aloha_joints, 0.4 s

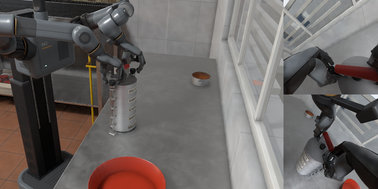R joints 125 76 -109 114 113 -43 12, 578 -113 267, 0 0 -100, 73 69 0, 31, tips 17 23 123, 26 71 124, 6 71 124, -13 40 66. L joints 109 44 -80 83 -104 100 -85, 582 35 267, 0 1 -100, -77 -63 0, 32, tips 17 -23 123, 26 -71 125, 6 -71 124, -13 -40 67. Torso joints 671. Base. Camera 1217 -934 764, -45 75 -47, 85 53 3
[1.894, 0.776, -1.404, 1.442, -1.808, 1.750, -1.475, 0.33, 0.017, -0.023, 0.123, 0.026, -0.071, 0.125, 0.006, -0.071, 0.124, -0.013, -0.040, 0.067, 2.177, 1.329, -1.910, 1.986, 1.980, -0.745, 0.211, 0.33, 0.017, 0.023, 0.123, 0.026, 0.071, 0.124, 0.006, 0.071, 0.124, -0.013, 0.040, 0.066, 0.671, 0.000, 0.000, 0.000]

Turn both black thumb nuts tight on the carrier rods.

[1.893, 0.778, -1.403, 1.446, -1.808, 1.750, -1.472, 0.27, 0.017, -0.027, 0.123, 0.026, -0.066, 0.125, 0.006, -0.067, 0.124, -0.013, -0.040, 0.066, 2.178, 1.329, -1.911, 1.988, 1.978, -0.746, 0.215, 0.28, 0.017, 0.027, 0.123, 0.026, 0.069, 0.124, 0.006, 0.067, 0.124, -0.013, 0.040, 0.066, 0.671, 0.000, 0.000, 0.000]
